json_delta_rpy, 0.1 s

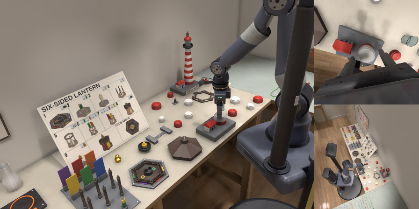R 299 170 86, -1 0 -100, 86 -50 -1, 73. Base. Camera -595 733 772, 82 -25 -52, -34 -94 -8

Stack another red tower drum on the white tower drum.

{"arm": {"position": {"x": 16.6, "y": 10.9, "z": 6.5}}}
